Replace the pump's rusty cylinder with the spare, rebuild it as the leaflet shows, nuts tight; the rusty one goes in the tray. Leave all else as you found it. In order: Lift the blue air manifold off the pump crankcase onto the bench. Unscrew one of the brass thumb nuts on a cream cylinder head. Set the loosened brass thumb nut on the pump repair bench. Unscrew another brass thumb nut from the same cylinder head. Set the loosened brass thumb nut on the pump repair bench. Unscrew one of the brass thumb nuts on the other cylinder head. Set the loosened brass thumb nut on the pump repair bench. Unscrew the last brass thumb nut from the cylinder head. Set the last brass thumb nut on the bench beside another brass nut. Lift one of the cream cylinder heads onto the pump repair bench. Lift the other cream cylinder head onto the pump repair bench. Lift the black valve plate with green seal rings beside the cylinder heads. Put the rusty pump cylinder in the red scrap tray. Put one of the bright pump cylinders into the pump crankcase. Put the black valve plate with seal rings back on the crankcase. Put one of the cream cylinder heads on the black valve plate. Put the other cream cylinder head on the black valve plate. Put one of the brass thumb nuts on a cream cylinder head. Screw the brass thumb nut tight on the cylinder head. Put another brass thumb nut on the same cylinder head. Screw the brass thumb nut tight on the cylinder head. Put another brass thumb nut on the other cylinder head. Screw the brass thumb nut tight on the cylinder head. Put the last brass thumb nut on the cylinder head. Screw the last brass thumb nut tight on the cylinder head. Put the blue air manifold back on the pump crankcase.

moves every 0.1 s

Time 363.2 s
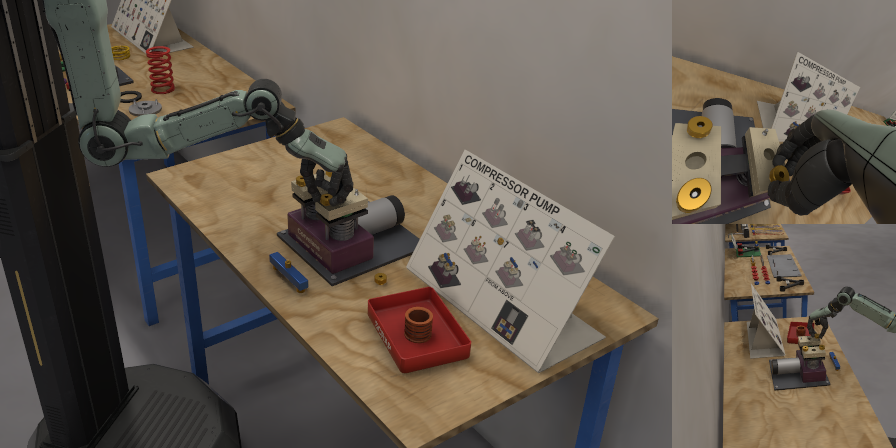C533 R491732635500600500598500481018t521537648i532575650m508574650r487551568e377696634

R500499499500529500500t500518494m499491496r500501499
R500500499500529500500
R500500499500531500500
R500499499500533500500
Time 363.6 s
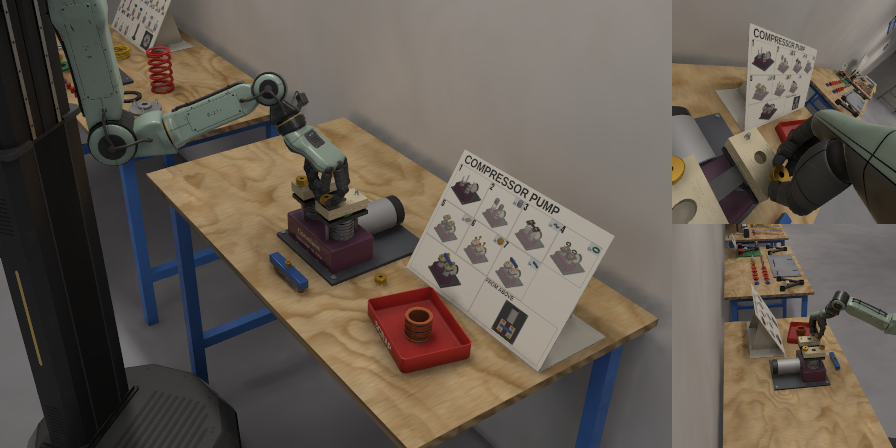C533 R491732635501600500580500439018t521537648i532575650m508574650r487551568e380696635

R500500499500534501500
R500500499500537501500
R500500499500539501500
R500499499499537501500t499518495m500492497
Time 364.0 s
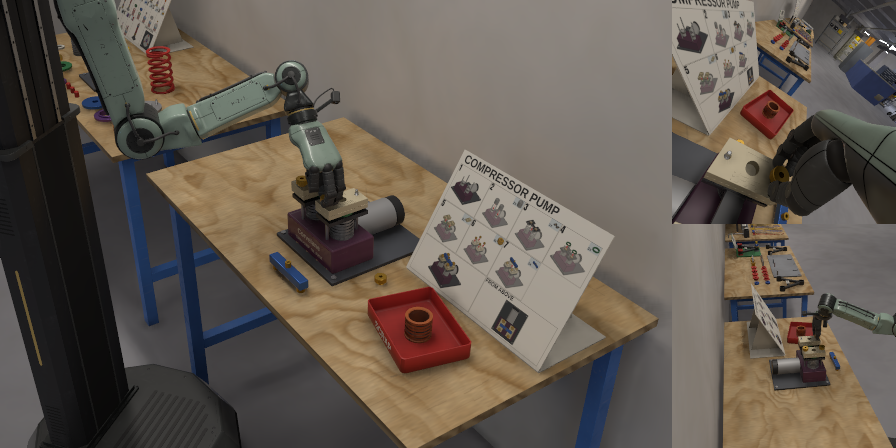C533 R491732635501600500535500406018t521536648i532574650m508574650r487551568e393694639

R500499498499531501500t499513496i498494498m500494498
R499499498500519501500t500504499i500499499m500498499
R499499498501508501500t501500500i500501500m500501500
Rt501500500
